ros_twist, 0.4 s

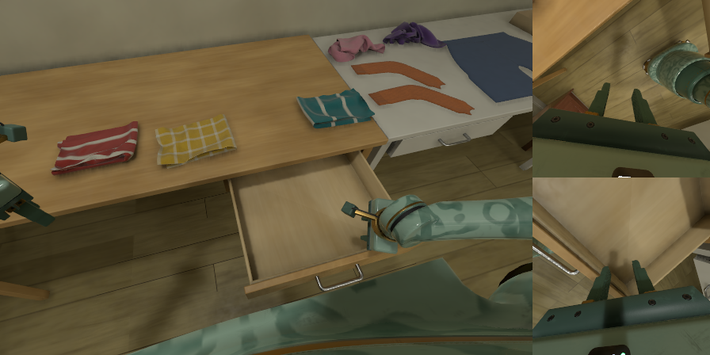R 276 -328 822, 29 -14 -95, 86 -39 32, 39. L 419 351 992, 0 1 -100, -71 -71 -1, 39. Base. Head -15 56. Camera 124 -18 1394, 54 -14 -83, -26 -97 0

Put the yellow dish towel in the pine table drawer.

right_twist: {linear: {x: 0.128, y: 0.015, z: 0.035}, angular: {x: 0.14, y: 0.21, z: -0.55}}
right_gripper: {position: 0.042}
left_twist: {linear: {x: 0.000, y: 0.000, z: 0.000}, angular: {x: 0.00, y: 0.00, z: 0.00}}
left_gripper: {position: 0.039}
cmd_vel: {linear: {x: 0.000, y: 0.000}, angular: {z: 0.000}}
head: {pan: 0.00, tilt: 0.00}
